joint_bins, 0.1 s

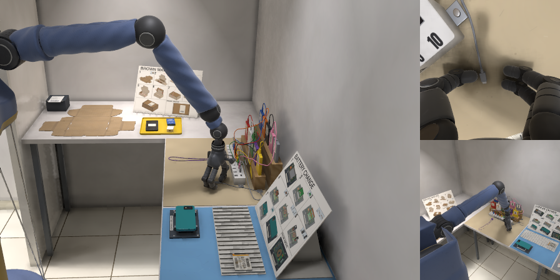R joints 5 104 -77 76 -19 26 -69, 184 -1061 3, 0 1 -100, -89 46 0, 47, tips 0 -35 158, 15 34 160, -15 34 160. Torso joints 852. Base. Camera -1538 -1182 1012, 91 8 -42, 10 -99 3

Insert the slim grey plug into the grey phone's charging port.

127 128 128 126 130 130 123 61 128 134 127 128 122 128 128 121 128 128 128 128 128
